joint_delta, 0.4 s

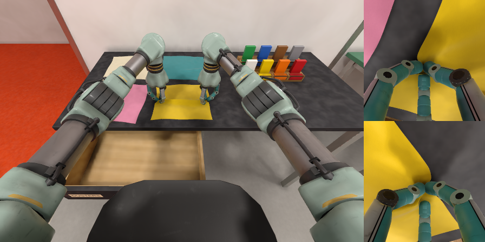R joints 77 3 -52 38 95 -125 -140, 664 -113 816, 0 0 -100, -87 -50 0, 12, tips 0 -7 147, 8 4 148, -23 14 147. L joints 76 3 -51 39 95 -126 -138, 661 102 817, 0 0 -100, 86 -50 0, 5, tips 0 7 148, 8 -6 148, -12 -7 147. Torso joints 266. Base. Head 0 49. Camera 105 0 1298, 66 0 -75, 0 -100 0

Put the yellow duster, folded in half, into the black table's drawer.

R500497500491496507492488t500515491i480488485m520488490 L499498500495498504495495t500490494i487509491m513508492 B500500500
